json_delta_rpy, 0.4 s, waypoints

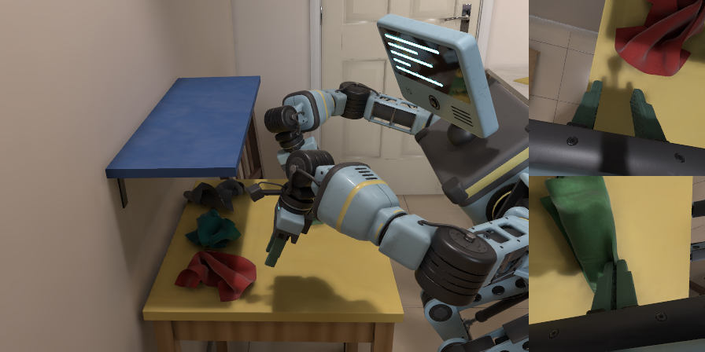R 536 -161 52, -40 0 -92, -92 0 40, 2. L 627 280 111, 38 1 -92, 1 -100 0, 36. Base. Camera 561 1156 715, 8 -90 -44, -100 -6 -5

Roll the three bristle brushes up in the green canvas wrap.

{"right": {"position": {"x": 2.9, "y": 0.1, "z": -2.0}, "rotation": {"roll": 0.5, "pitch": 0.5, "yaw": 0.0}, "grip": 0.03}, "left": {"position": {"x": -0.2, "y": 0.0, "z": 0.2}}}
